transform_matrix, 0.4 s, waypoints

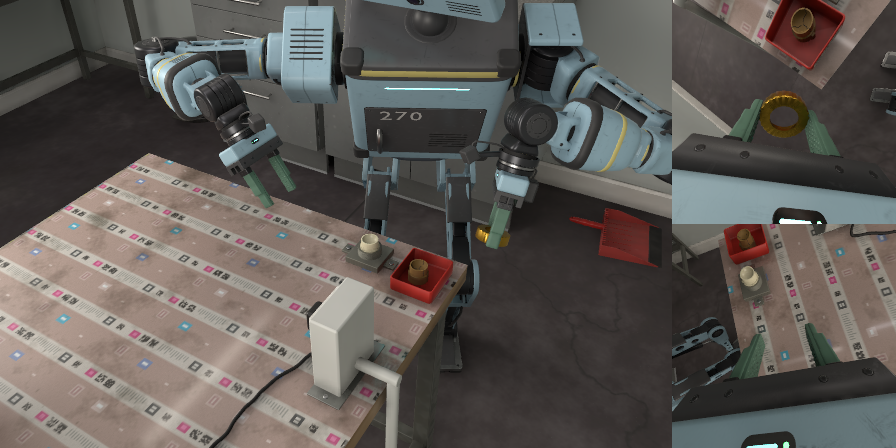R 405 -279 877, 32 52 -79, 86 -51 1, 56. L 485 120 856, 32 -22 -92, -93 10 -35, 57. Base. Camera 1388 -45 1575, -78 -10 -61, -10 99 -3
right matrix: 0.402 0.860 0.315 0.405 0.684 -0.511 0.521 -0.279 0.609 0.006 -0.793 0.877; gripper: 0.056
left matrix: -0.166 -0.932 0.324 0.485 -0.972 0.098 -0.216 0.120 0.169 -0.350 -0.921 0.856; gripper: 0.057
base: 0.000 0.000 0.000

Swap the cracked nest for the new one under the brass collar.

right matrix: 0.504 0.766 0.400 0.396 0.603 -0.643 0.473 -0.330 0.619 0.003 -0.785 0.885
left matrix: -0.247 -0.958 0.144 0.460 -0.966 0.233 -0.109 0.005 0.071 -0.166 -0.984 0.852; gripper: 0.045
